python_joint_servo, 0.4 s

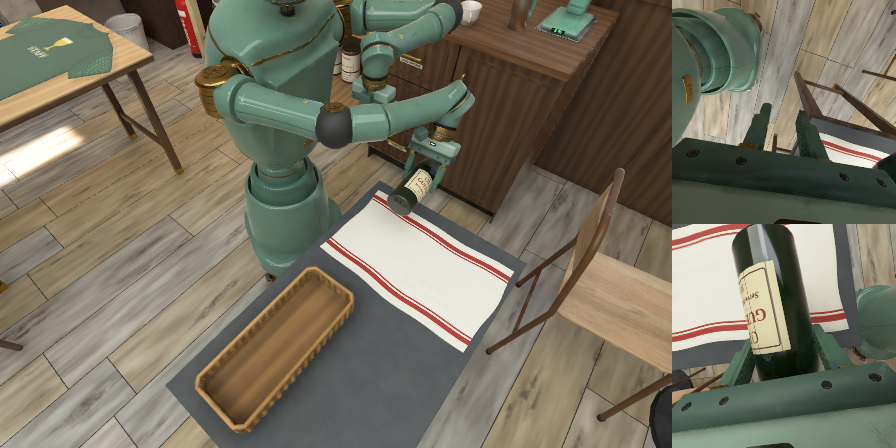R joints 107 -1 -95 62 140 -143 28, 571 -55 917, -1 -44 -90, -100 1 0, 67. L joints 112 23 -88 128 135 -109 50, 352 53 936, 0 0 -100, 100 0 0, 32. Torso joints 220. Base. Camera 788 -712 1605, -36 49 -80, 81 59 -1
right.servo_j([1.870, -0.021, -1.660, 1.077, 2.442, -2.502, 0.488])
right.gripper.move(0.067)
left.servo_j([1.949, 0.405, -1.530, 2.234, 2.351, -1.906, 0.874])
left.gripper.move(0.032)
torso.move(0.220)
base.move(0.000, 0.000, 0.000)

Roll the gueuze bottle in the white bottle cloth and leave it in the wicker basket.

right.servo_j([1.875, -0.025, -1.663, 1.072, 2.450, -2.507, 0.490])
right.gripper.move(0.057)
left.servo_j([1.951, 0.404, -1.530, 2.234, 2.352, -1.905, 0.875])
base.move(0.021, -0.018, -0.012)
